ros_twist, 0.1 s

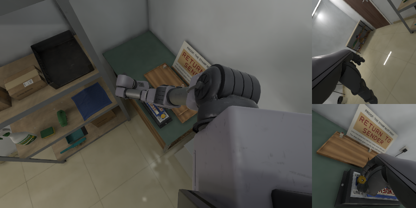R 311 -547 862, -4 -2 -100, -93 -37 5, 25, tips 16 26 125, 22 66 125, 5 66 125, -12 42 56, -28 40 51. L 277 280 933, -1 34 -94, -92 -37 -12, 96, tips 15 12 123, 26 -105 124, 5 -106 125, -16 -106 122, -40 -102 103. Base. Head -83 66. Camera 167 -59 1750, 5 -40 -91, -99 -12 0

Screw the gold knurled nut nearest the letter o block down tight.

right_twist: {linear: {x: -0.001, y: 0.003, z: 0.012}, angular: {x: -0.03, y: 0.05, z: 2.11}}
right_gripper: {position: 0.028}
right_thumb: {thumb_x: 0.002, thumb_y: -0.023, thumb_z: 0.008}
right_index: {index_x: 0.000, index_y: 0.012, index_z: 0.000}
right_middle: {middle_x: 0.000, middle_y: 0.012, middle_z: 0.000}
right_ring: {ring_x: 0.000, ring_y: 0.000, ring_z: 0.000}
right_little: {little_x: 0.000, little_y: 0.000, little_z: 0.000}
left_twist: {linear: {x: 0.000, y: 0.000, z: 0.000}, angular: {x: 0.00, y: 0.00, z: 0.00}}
left_gripper: {position: 0.096}
left_thumb: {thumb_x: 0.000, thumb_y: 0.000, thumb_z: 0.000}
left_index: {index_x: 0.000, index_y: 0.000, index_z: 0.000}
left_middle: {middle_x: 0.000, middle_y: 0.000, middle_z: 0.000}
left_ring: {ring_x: 0.000, ring_y: 0.000, ring_z: 0.000}
left_little: {little_x: 0.000, little_y: 0.000, little_z: 0.000}
cmd_vel: {linear: {x: 0.000, y: 0.000}, angular: {z: 0.00}}
head: {pan: 0.00, tilt: 0.00}
